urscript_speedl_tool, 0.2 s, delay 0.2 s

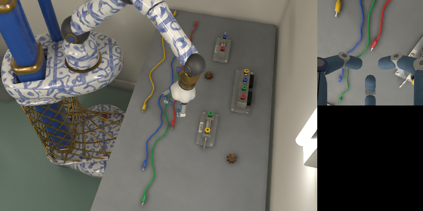R 68 1045 734, -19 98 4, 92 19 -35, 29, tips 0 -22 133, 20 11 132, -19 11 132. Base. Camera 1174, 0 82 58, 100 0 0

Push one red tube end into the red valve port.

speedl(in_tool([0.002, 0.020, 0.157, -0.10, 0.01, 0.00]), a=5)
rq_move(203)
set_thumb([0.000, 0.000, 0.000])
set_index([0.000, 0.000, 0.000])
set_middle([0.000, 0.000, 0.000])
set_base([0.000, 0.000, 0.00])
